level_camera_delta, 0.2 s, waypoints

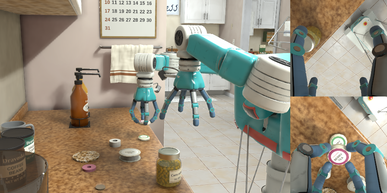R 0 318 1108, 0 100 -1, 16 -1 -99, 40, tips 0 -27 123, 27 0 123, 0 27 123, -27 0 123. L 122 225 841, 0 100 0, -16 0 99, 126, tips 0 73 123, 73 0 123, 0 -73 123, -73 0 123. Camera 395, 0 20 98, 100 -1 0

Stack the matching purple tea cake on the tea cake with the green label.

R501507503500500500485t500508497i486501495m501486495r514501495 L500501500
